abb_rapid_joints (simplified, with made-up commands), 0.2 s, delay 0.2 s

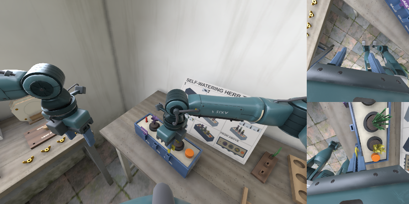R joints 82 25 -90 109 -98 89 36, 385 -42 158, 0 0 -100, 75 -66 0, 3. L joints 116 67 -110 132 99 -87 49, 333 252 245, 1 2 -100, -24 -97 -2, 67. Torso joints 486. Base. Head 4 38. Camera 115 5 576, 79 5 -62, 6 -100 0
T_ROB_R: MoveAbsJ [82.1,24.6,-89.8,109.2,-97.7,89.3,36.2], v10, fine, tool0;
T_ROB_R: g_MoveTo 2.7;
T_ROB_L: MoveAbsJ [116.2,67.1,-109.7,132.1,99.5,-87.3,49.2], v10, fine, tool0;
T_ROB_L: g_MoveTo 67.0;
Set_torso [485.6];
Set_base [0.0,0.0,0.0];
Set_head [3.6,38.0];

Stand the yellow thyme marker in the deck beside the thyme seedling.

T_ROB_R: MoveAbsJ [81.5,24.7,-90.1,109.9,-98.9,88.5,36.7], v20, fine, tool0;
T_ROB_R: g_MoveTo 0.0;
T_ROB_L: g_MoveTo 67.6;
Set_base [0.1,0.1,0.0];
